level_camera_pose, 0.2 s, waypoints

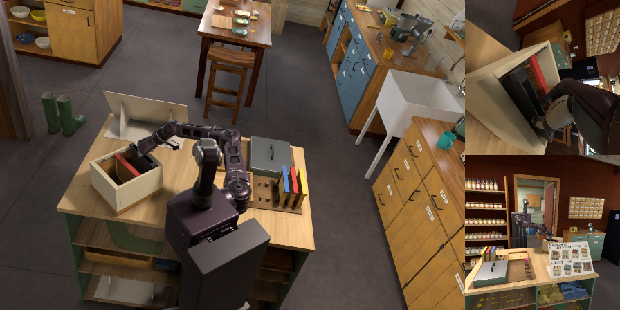R -212 1136 1224, -33 86 39, -71 5 -71, 9, tips 13 23 104, 13 54 106, 6 37 54, -8 35 48, -18 35 44. Base. Camera 1327, 11 65 75, 99 -17 0
R447784556467586539429505429009t500500500i500500500m500500500r500500500l500500500 B500500500

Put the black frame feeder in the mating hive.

R447784556467586539429505429000t499509498i502491497l500499501
